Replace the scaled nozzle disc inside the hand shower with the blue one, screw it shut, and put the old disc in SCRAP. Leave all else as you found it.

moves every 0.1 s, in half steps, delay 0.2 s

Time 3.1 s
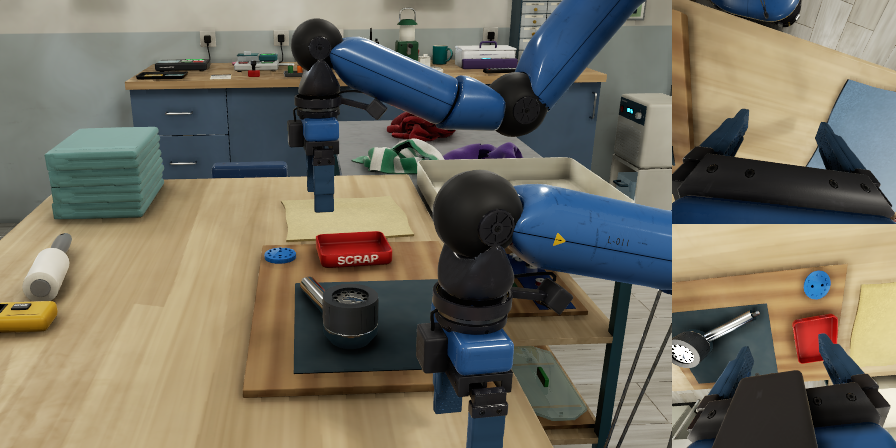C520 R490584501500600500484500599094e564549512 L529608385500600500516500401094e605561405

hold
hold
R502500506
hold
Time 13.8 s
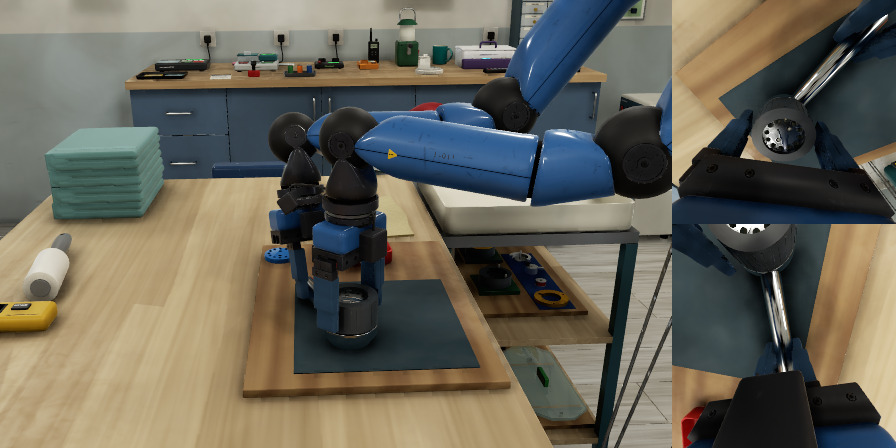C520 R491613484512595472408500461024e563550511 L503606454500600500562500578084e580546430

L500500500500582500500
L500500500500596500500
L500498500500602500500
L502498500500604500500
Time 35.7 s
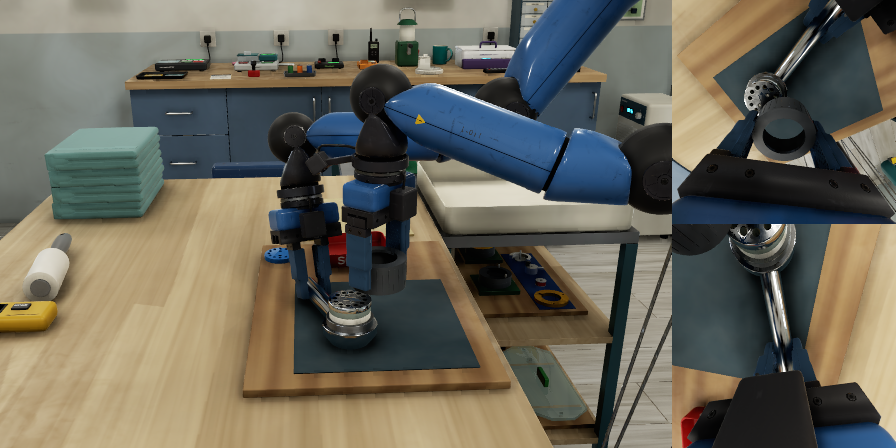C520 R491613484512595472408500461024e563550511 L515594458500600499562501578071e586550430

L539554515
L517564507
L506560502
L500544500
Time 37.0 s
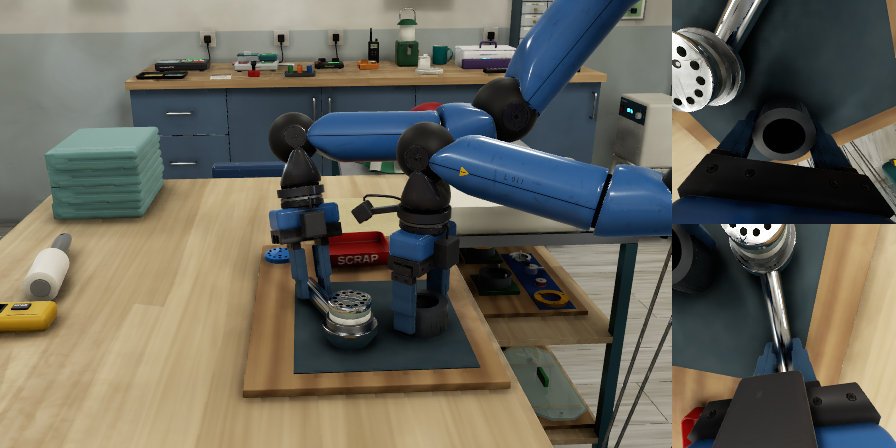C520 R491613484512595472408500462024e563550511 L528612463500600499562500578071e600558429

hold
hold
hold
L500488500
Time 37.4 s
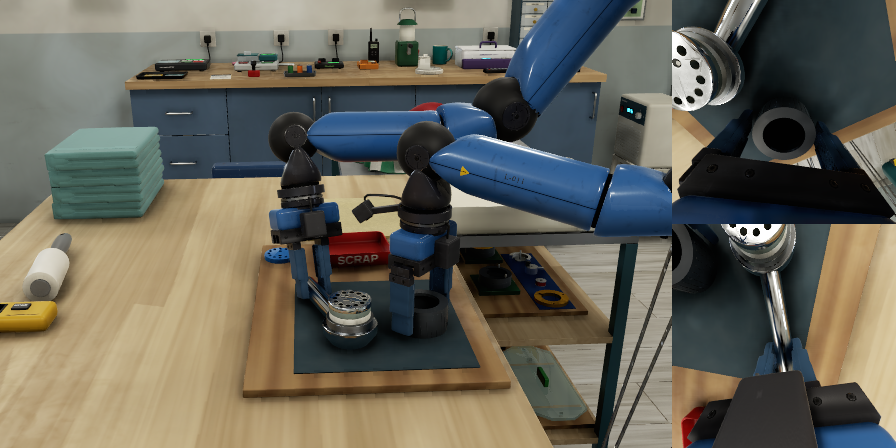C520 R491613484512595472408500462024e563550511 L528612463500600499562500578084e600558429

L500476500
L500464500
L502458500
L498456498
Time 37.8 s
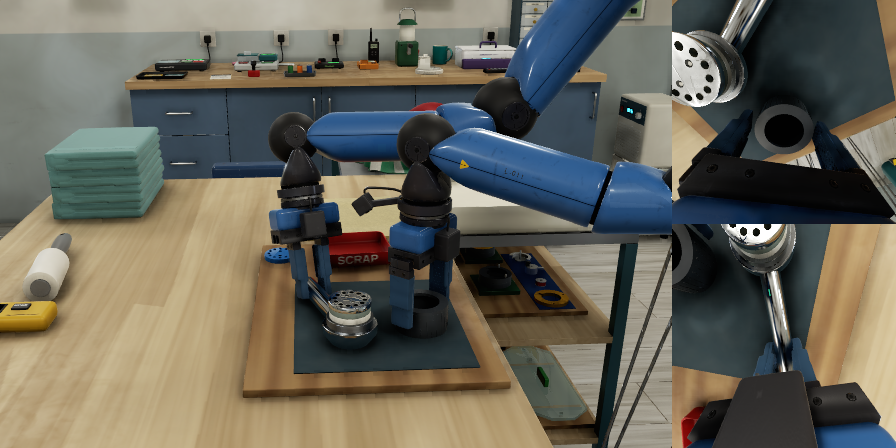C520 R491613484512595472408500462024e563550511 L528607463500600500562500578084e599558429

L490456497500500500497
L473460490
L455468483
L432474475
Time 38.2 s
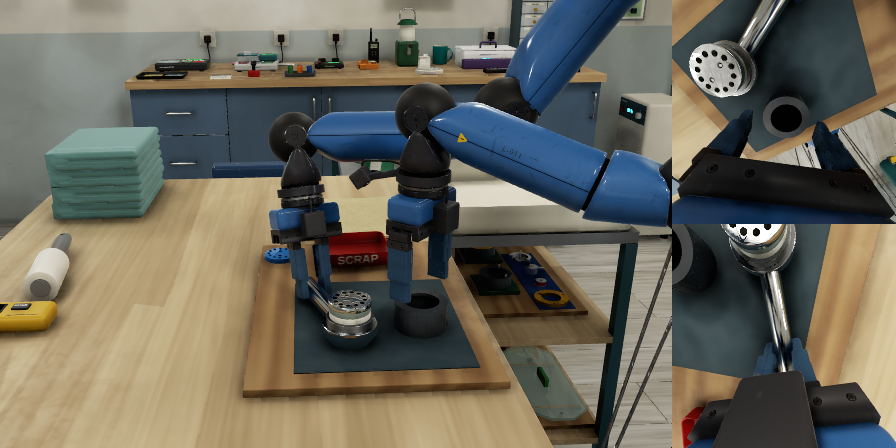C520 R491613484512595472408500462024e563550511 L526599462500600500562500578084e598557429

L420480470500500500492
L430486471
L446490478
L463492487
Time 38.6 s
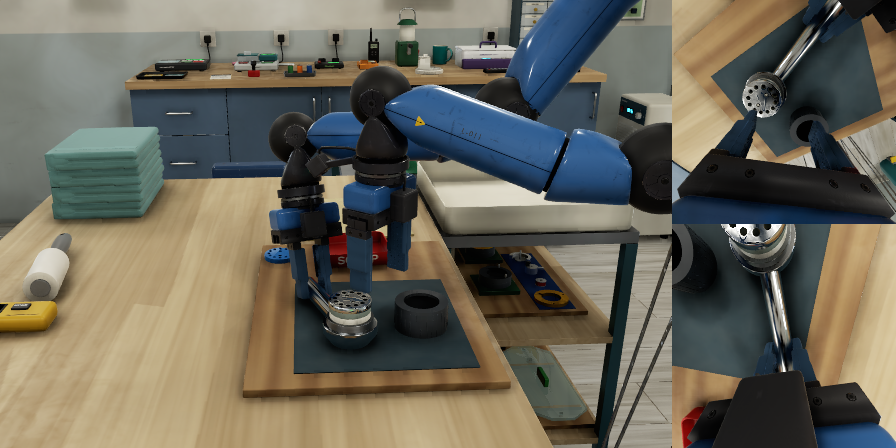C520 R491613484512595472408500462024e563550511 L511594457501600500562500578073e586550430

L473494490
L488496495
hold
hold
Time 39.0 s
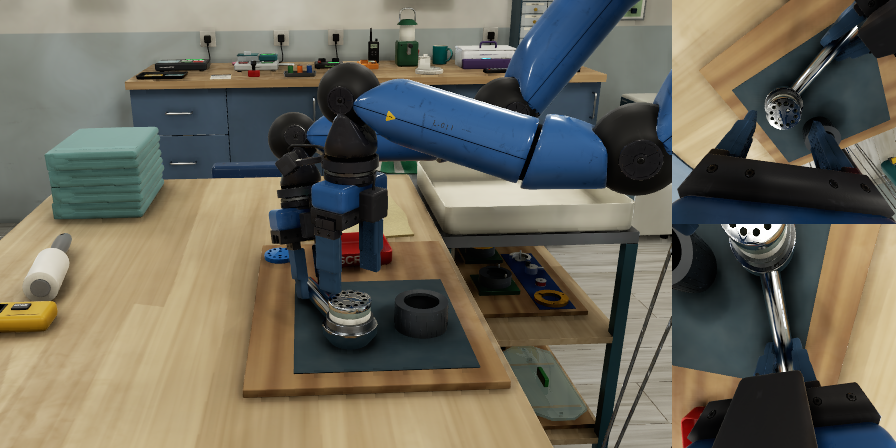C520 R491613484512595472408500462024e563550511 L503593453501600500562500578073e579545430

hold
hold
L500508500500500500497
L500516500
L500522500
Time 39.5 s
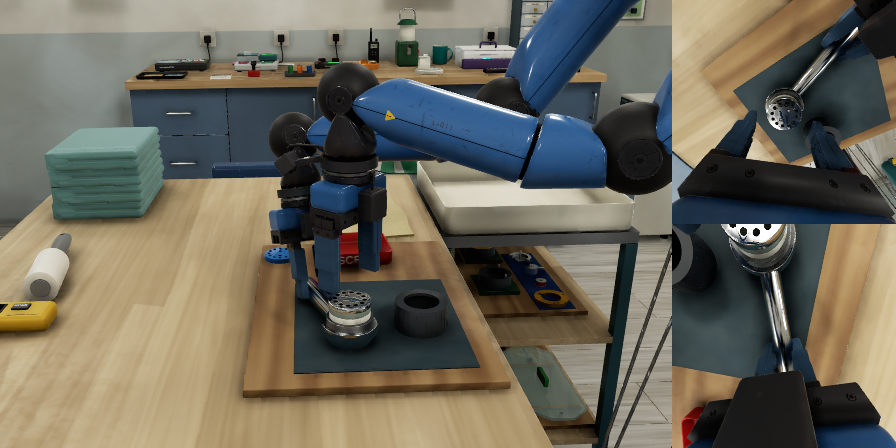C520 R491613484512595472408500462024e563550511 L503593454500600500562500578073e579545430

L502526500
L502524502
L502520502
L500516500
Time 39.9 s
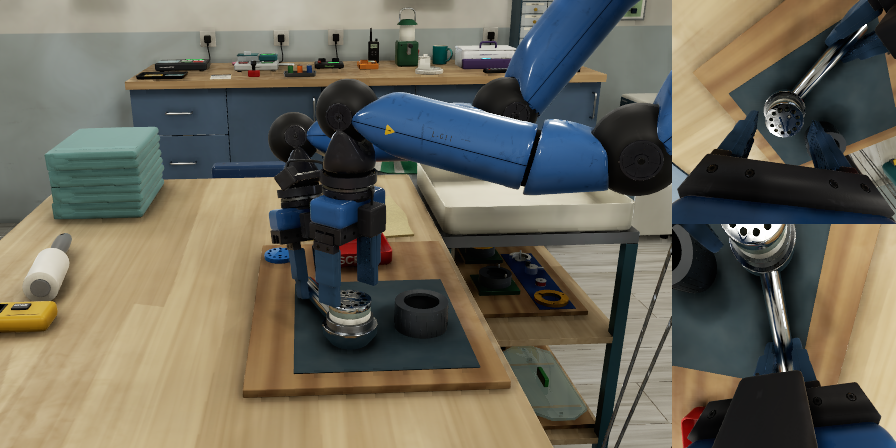C520 R491613484512595472408500462024e563550511 L503599454501600500562500578070e579545430

L500510500500500502497
L500504500
hold
L502500500
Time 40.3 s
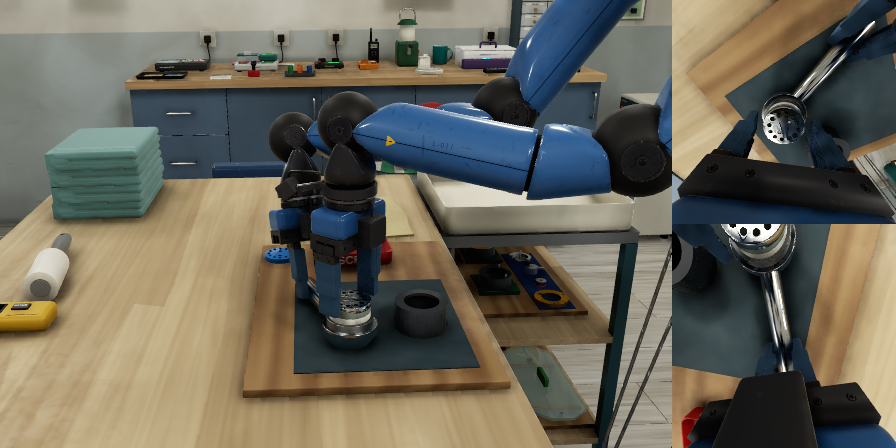C520 R491613484512595472408500462024e563550511 L503601454500600500562500578070e579545430

L502500500500500498476
hold
hold
hold
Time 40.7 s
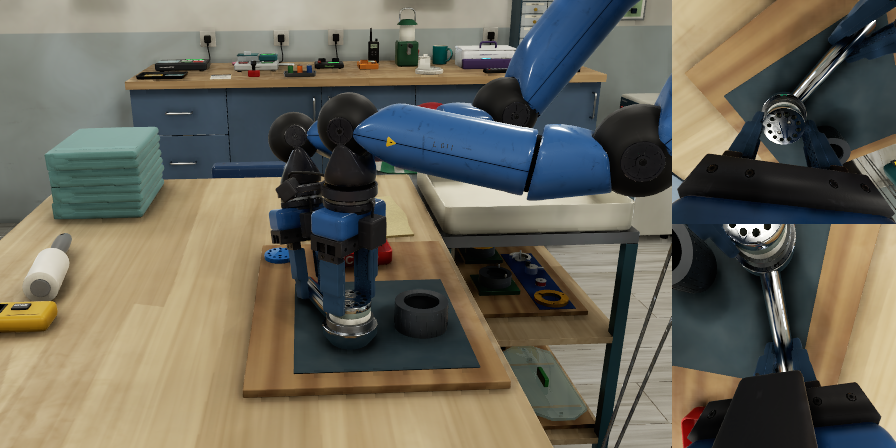C520 R491613484512595472408500462024e563550511 L503601454500600500562500578055e579545430

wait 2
R500498500500500500528 L500494500
L500488500
L500484500
R502498500 L502480498
L504474494
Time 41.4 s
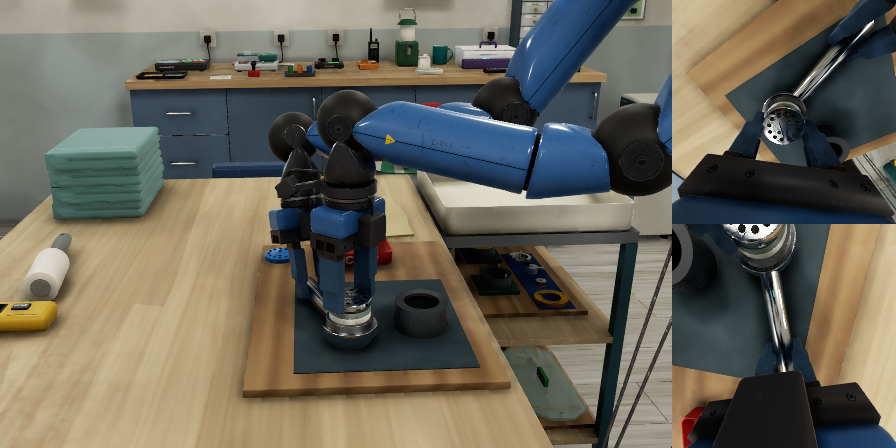C520 R491613484512595472408500462024e563549511 L503600454500600500562500578055e579545430

R502498500 L503472484
R498490502 L507478461
R498482506 L512488439500500500500
R497472508 L514494421
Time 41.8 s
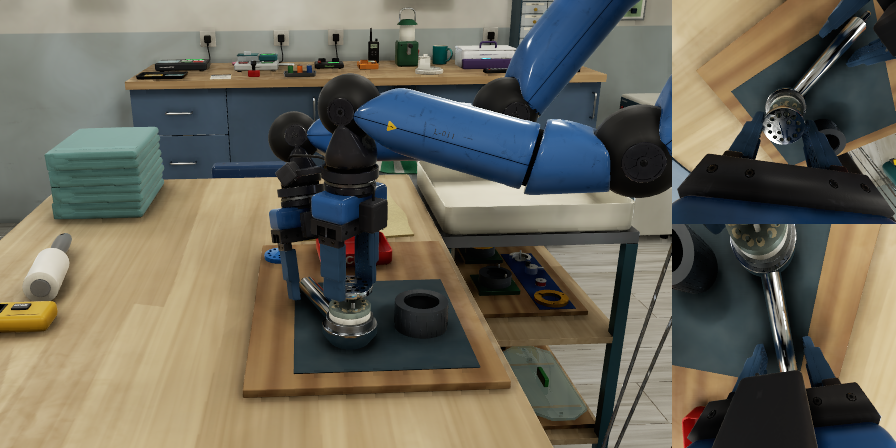C520 R491612484512595472408500462052e563550511 L504594451500600500562500578055e580546428

R498468506 L518496409
R502464498 L519496402
R507464487504498502503 L517496407
R512466469508498503500 L515496423
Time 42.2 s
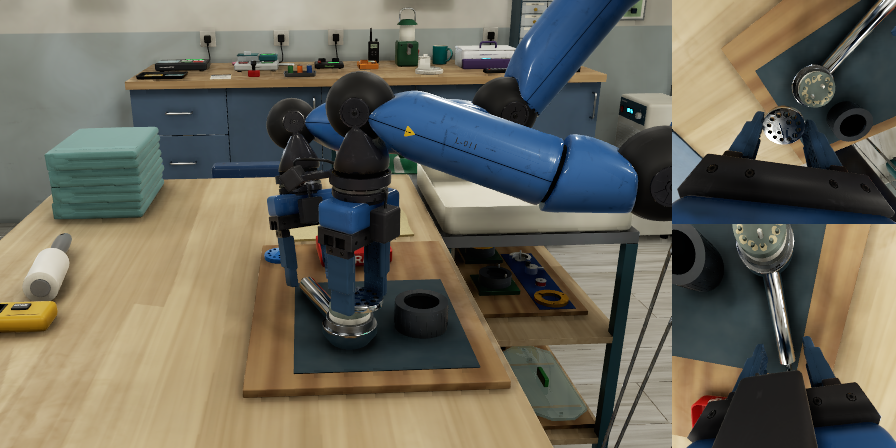C520 R490607485512595472408500462052e563550511 L506593436500600500562500578055e584550421

R519468455512498505508 L512496443
R526470438517496507500 L509496459
R531474428519494507505 L506498472
R533480422519494509500 L503498484
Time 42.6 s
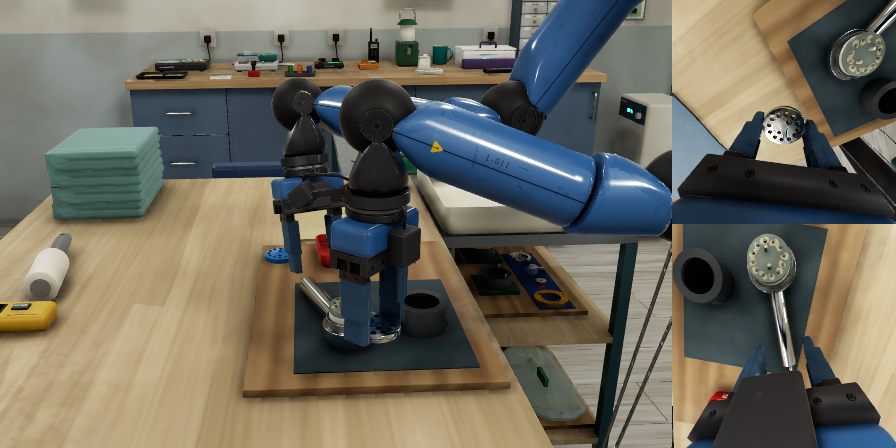C520 R493600479510597477408500461059e565551508 L510592418500600500562500578055e587553414

R531486424519494509503
R528492436517494507500
R521494452512496505500
R514494467508498503500
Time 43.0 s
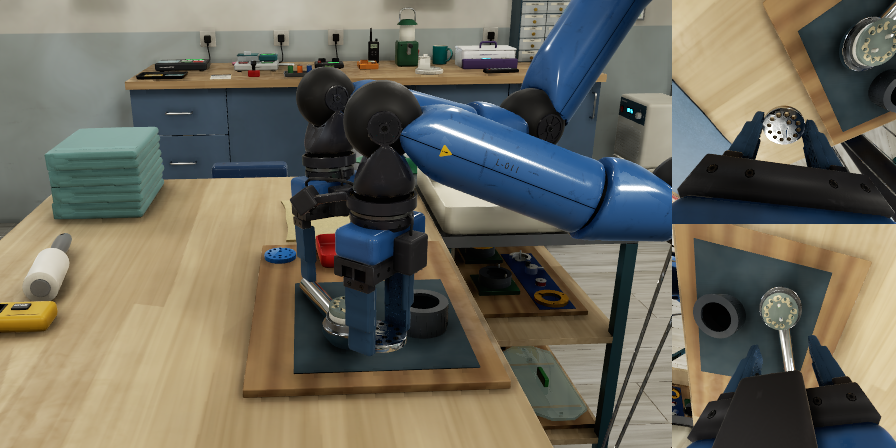C520 R500595461503600494410500456067e570552496 L511592414500600500562500578055e588553413

R508496475504498504500
R505498488502498502500
hold
hold
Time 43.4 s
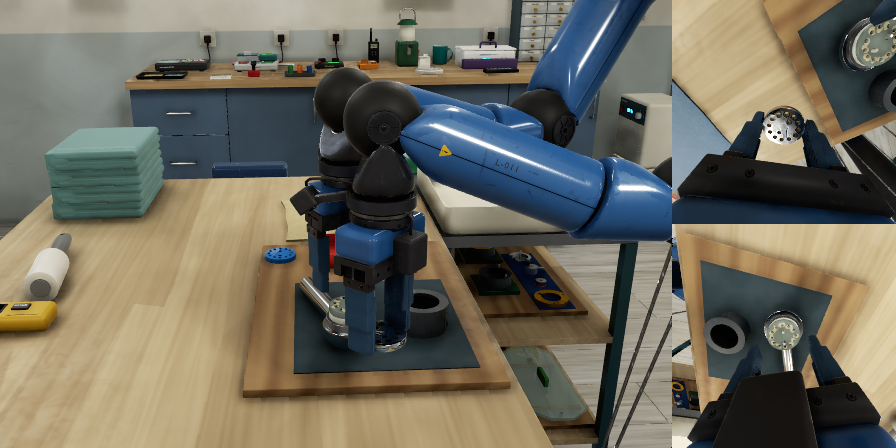C520 R503594454500600500411500454067e571551492 L510592414500600500562500578055e588553413

R500500500
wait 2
R502508500
R502516500
R500524500
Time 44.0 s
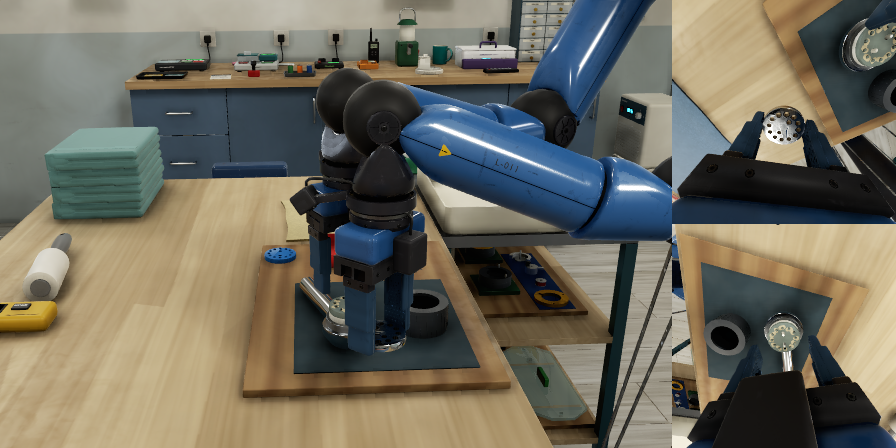C520 R503594454500600500411500454067e571551492 L510592415500600500562500578055e588553413

R500526500
R500524500
R500522500
R500516500
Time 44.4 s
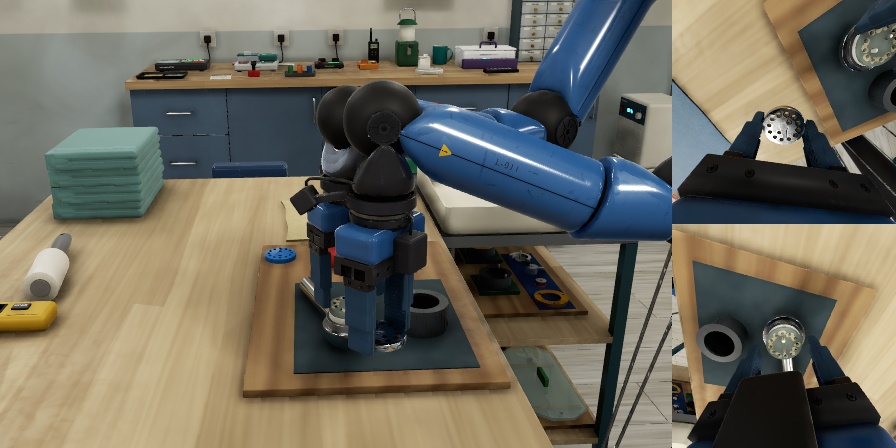C520 R503600454500600500411500454067e572552493 L510592415500600500562500578055e588553413

R500510500
R500506500
hold
hold
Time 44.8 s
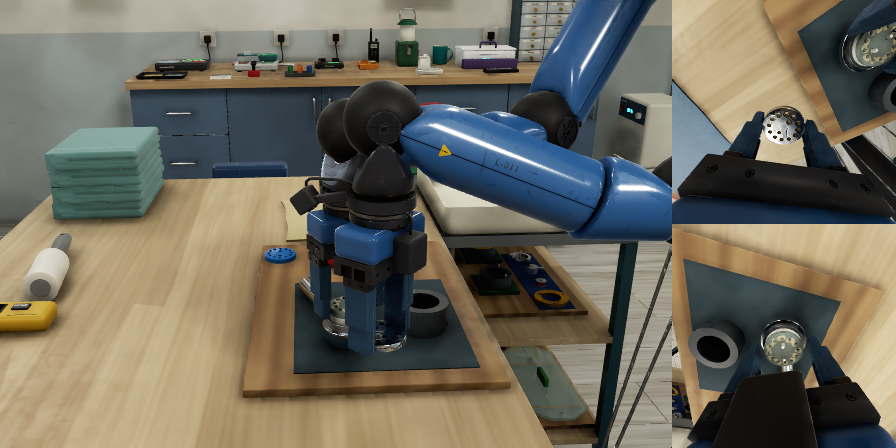C520 R503603454500600500411500454067e572552493 L510592415500600500562500578055e588553413

R502498500500500502474
hold
hold
hold
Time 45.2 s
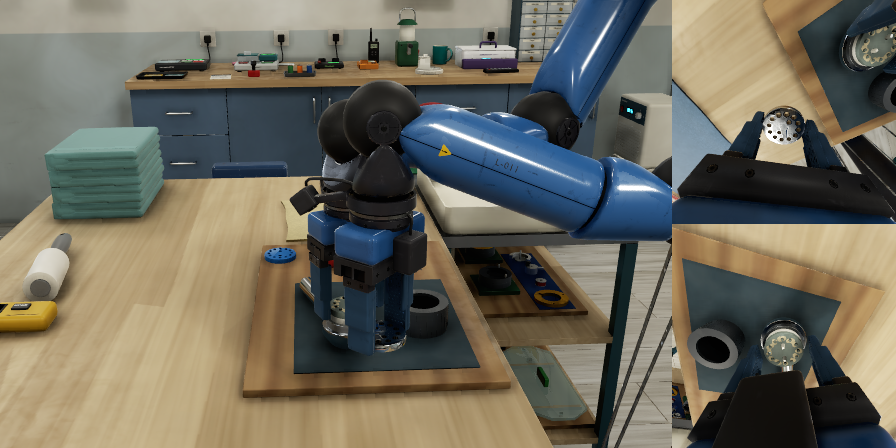C520 R503603454499600500411499454067e573552493 L510592415500600500562500578055e588553413

hold
hold
hold
hold
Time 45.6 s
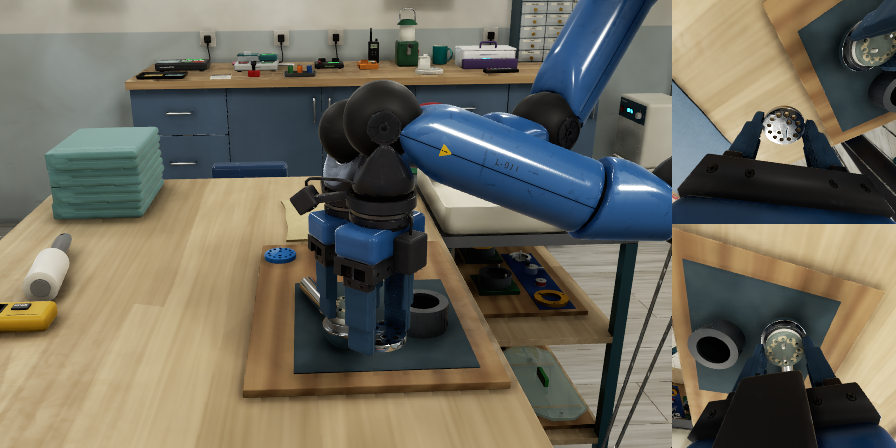C520 R503603454499600500411499454053e573552493 L510592415500600500562500578055e588553413

R500492500
R500484500
R500478500
R500474502
R501472510
R499474520
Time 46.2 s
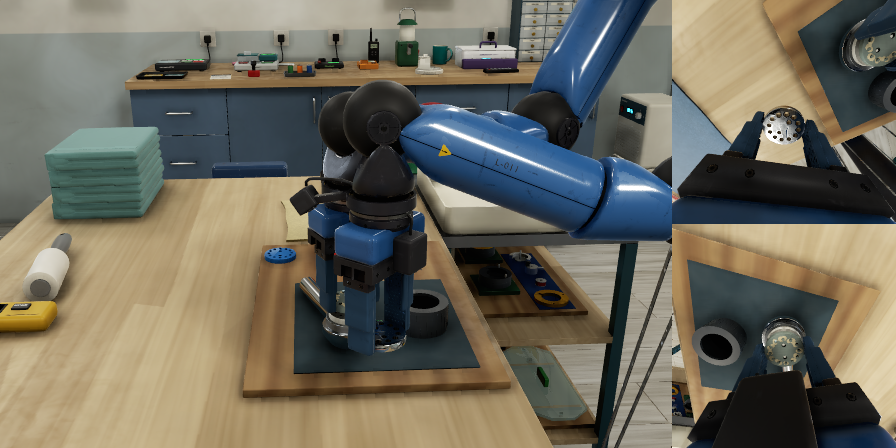C520 R503600454499600500411499454053e572552493 L510592415500600500562500578055e588553413

R503486542
R503498564
R504504584
R505504594
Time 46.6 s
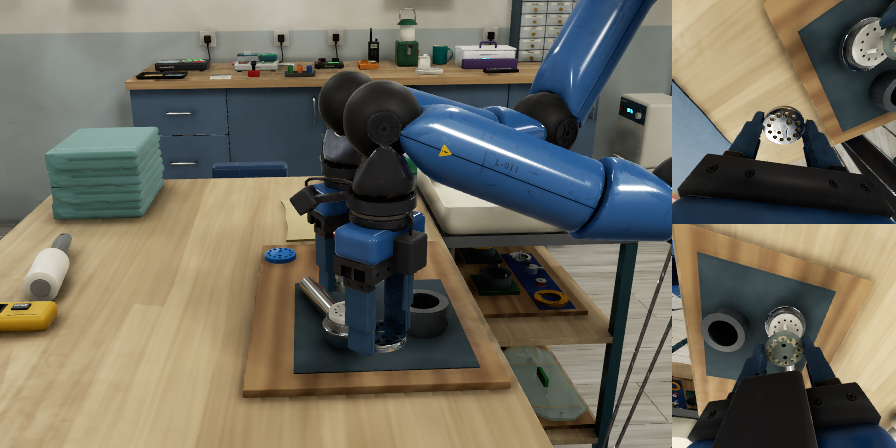C520 R503595459499600500411499454053e573553495 L510592414500600500562500578055e588553413

R505506598
R503510598
R503514598
R503516598
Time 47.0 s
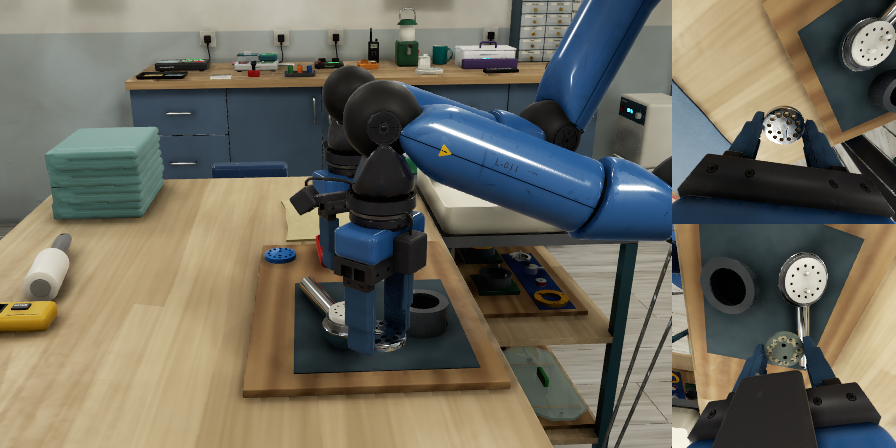C520 R504597481500600499411499454053e579558507 L510592415500600500562500578055e588553413

R503514596
R505514596
R503514598
R505514594
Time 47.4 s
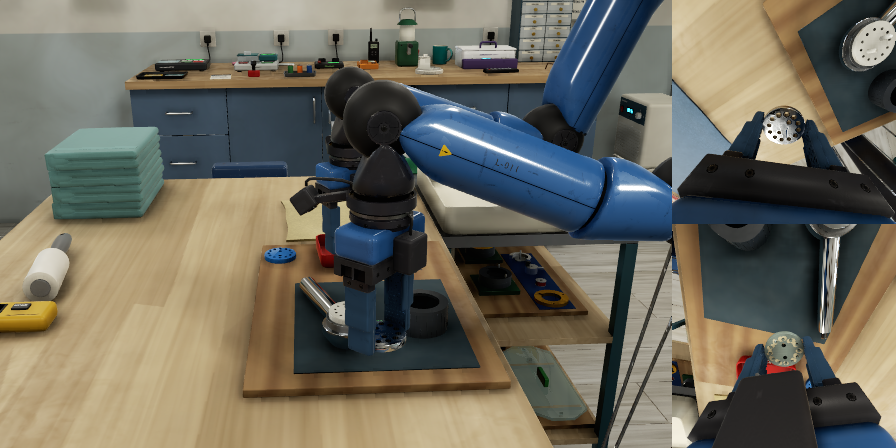C520 R505600503500600499411499454053e582560514 L510592414500600500562500578055e588553413

R503512578
R502508558
R501506540
R502504528
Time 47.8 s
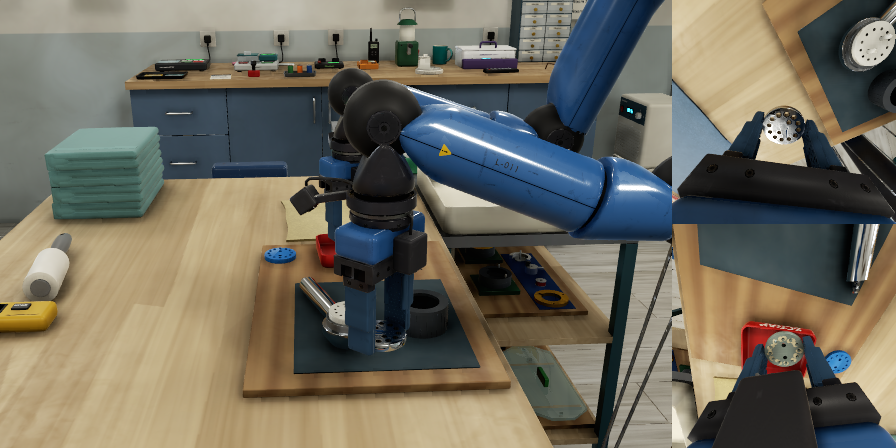C520 R505603522500600499411499454053e584561519 L510592415500600500562500578055e588553413

R501500516
hold
hold
hold
